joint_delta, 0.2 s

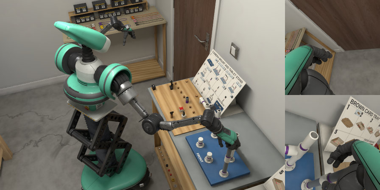R joints -4 52 85 76 23 -87 -10, 126 -840 230, 0 -5 -100, 42 -91 4, 35, tips 15 22 124, 24 72 125, 6 72 125, -10 41 66, -22 39 60. L joints 65 35 -37 109 43 -104 42, 533 160 307, 0 0 -100, -100 0 0, 96, tips 15 12 123, 21 -106 124, 4 -106 125, -13 -107 122, -28 -104 102. Torso joints 286. Base. Camera -707 -1075 1298, 55 51 -66, 63 -77 -7

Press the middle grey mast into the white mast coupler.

R502498496480500503503499t500500500i500500500m500501500r499499500l500500500 L504495496497498497501500 B500500500
